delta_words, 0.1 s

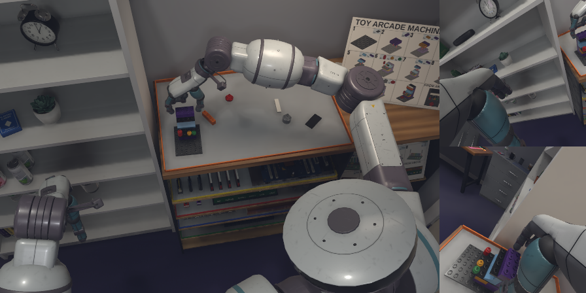R -122 1054 853, -2 100 -1, -99 -2 -12, 47, tips 21 12 153, 21 104 154, 9 54 90. L -370 908 406, 0 100 0, 47 0 -88, 119, tips 21 14 152, 30 -130 154, 6 -130 154. Camera 1183, 0 83 55, 100 0 0

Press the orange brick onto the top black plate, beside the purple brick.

R right 4 up 15 away 3 cw 3 close 1t500500500i500500500m500500502 L right 0
